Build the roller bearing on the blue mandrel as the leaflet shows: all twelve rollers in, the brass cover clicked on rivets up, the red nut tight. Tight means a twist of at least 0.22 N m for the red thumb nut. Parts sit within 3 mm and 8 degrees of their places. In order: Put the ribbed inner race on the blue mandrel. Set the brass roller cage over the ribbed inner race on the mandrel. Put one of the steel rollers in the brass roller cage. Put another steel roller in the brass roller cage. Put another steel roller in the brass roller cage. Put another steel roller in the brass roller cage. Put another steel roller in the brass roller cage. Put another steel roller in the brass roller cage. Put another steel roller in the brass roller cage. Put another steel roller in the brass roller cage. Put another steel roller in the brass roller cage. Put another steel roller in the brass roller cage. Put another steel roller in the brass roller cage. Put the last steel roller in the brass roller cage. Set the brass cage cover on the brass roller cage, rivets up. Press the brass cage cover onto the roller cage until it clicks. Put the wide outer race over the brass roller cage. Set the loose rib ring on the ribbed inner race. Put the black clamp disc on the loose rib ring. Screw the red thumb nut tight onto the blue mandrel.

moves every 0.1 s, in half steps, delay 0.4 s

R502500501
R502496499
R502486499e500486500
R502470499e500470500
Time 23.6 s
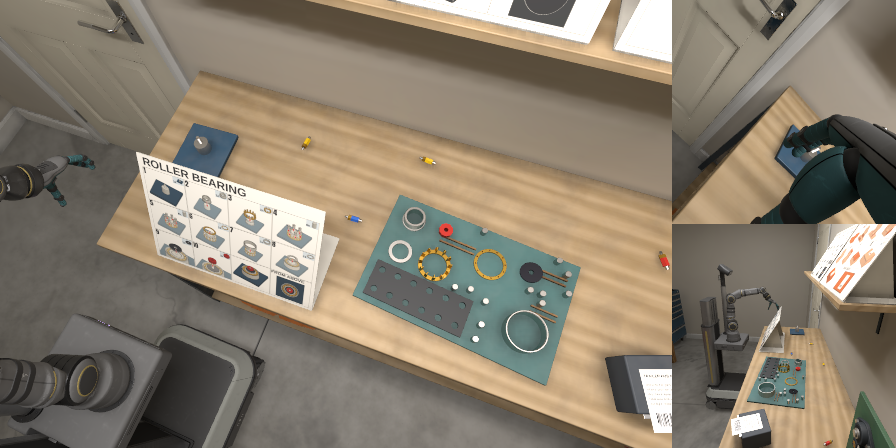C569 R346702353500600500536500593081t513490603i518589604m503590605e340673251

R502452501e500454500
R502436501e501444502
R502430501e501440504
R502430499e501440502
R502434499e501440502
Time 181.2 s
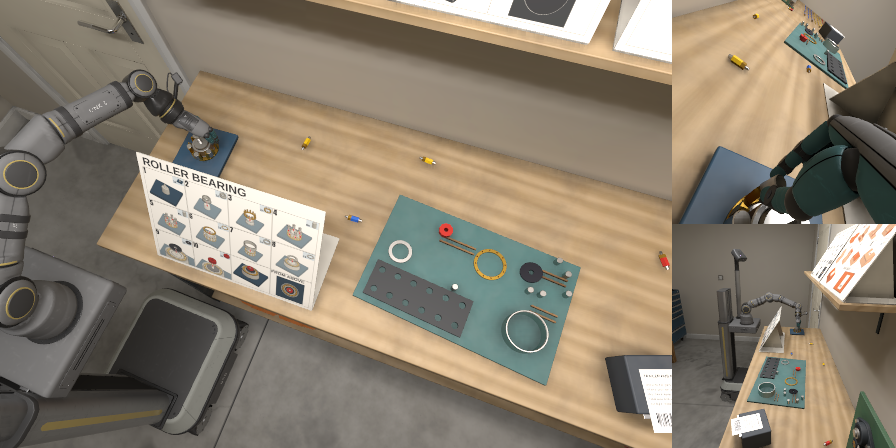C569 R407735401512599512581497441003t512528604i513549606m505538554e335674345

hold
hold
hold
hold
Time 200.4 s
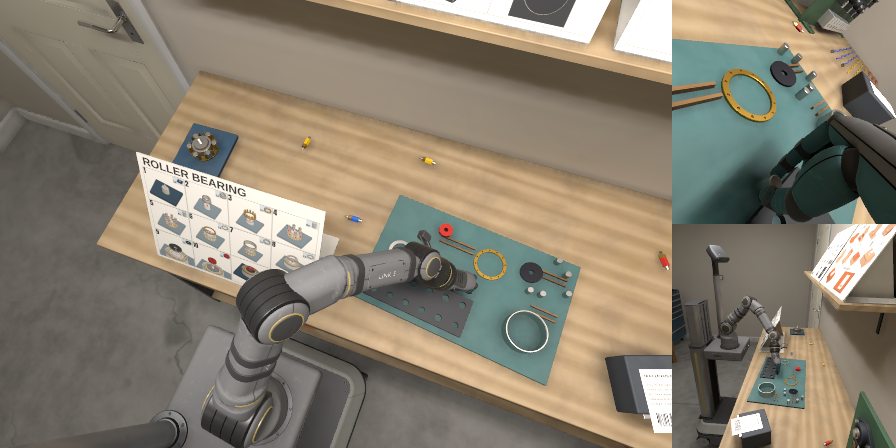C569 R558741302500600500598500482004t513527605i514549605m506537559e471654275

R497402505
R485372510500498500500
R458360534500494500500
R428364557500492500500
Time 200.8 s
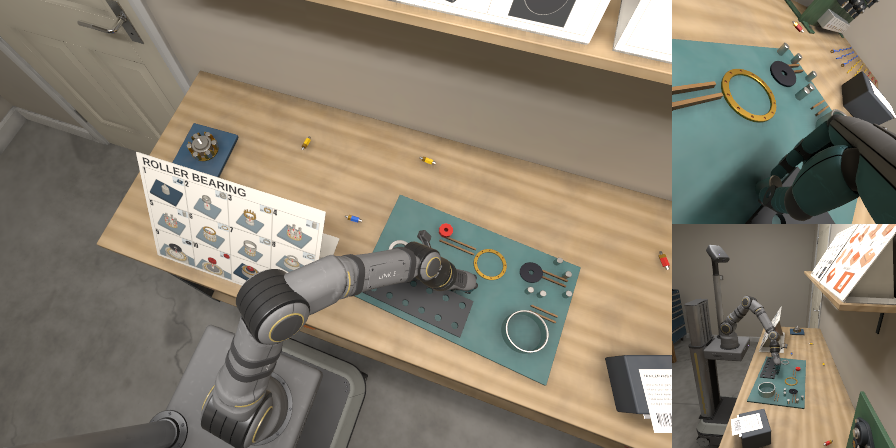C569 R559740302500600500598500482004t513527605i513549605m506537556e471653274

R399390585500490500500
R380418606498488501500
R376440626498488501500
R379452642498488501500
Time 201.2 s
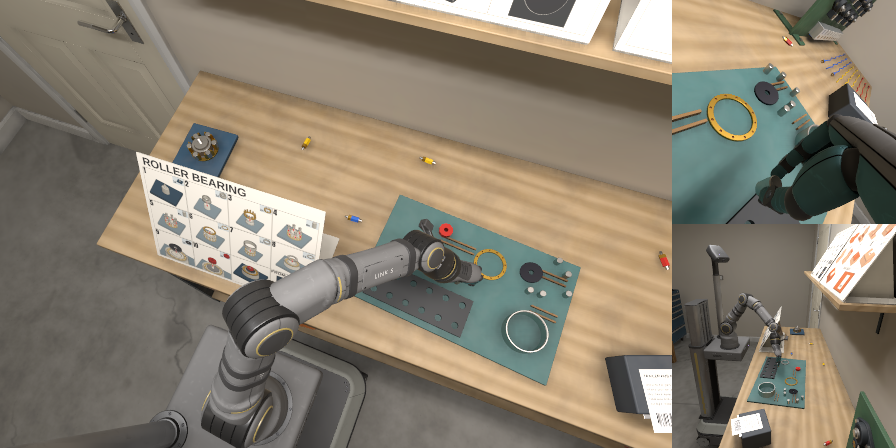C569 R556722304500600500599500484004t513527605i513549605m506537555e465647267

R391456653500488500500
R405458662500490500500
R421460662500490500500
R435464651
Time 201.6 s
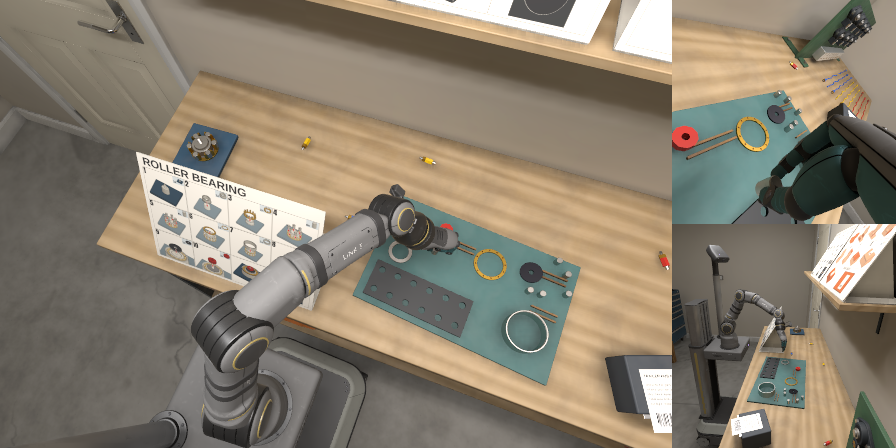C569 R539709320500600500599500490004t513527605i513549605m506537555e458645267

R450472628
R463480598
R477488562
hold
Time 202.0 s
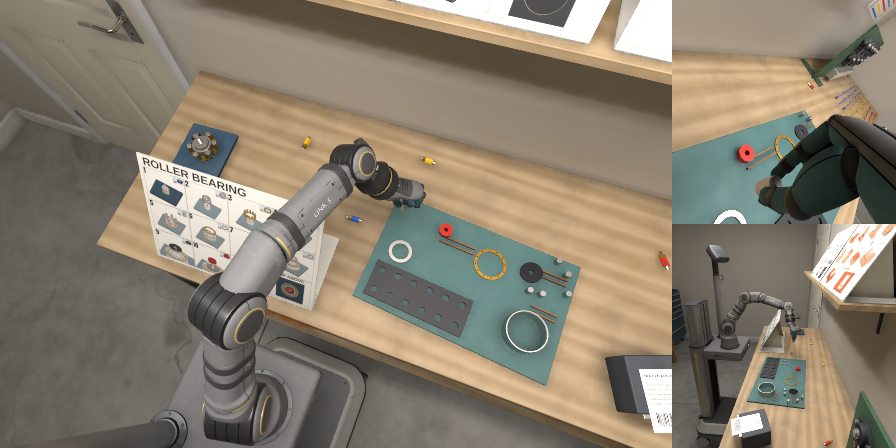C569 R525703344501600500600499495004t513527605i513549605m506537555e457652278

hold
hold
hold
hold
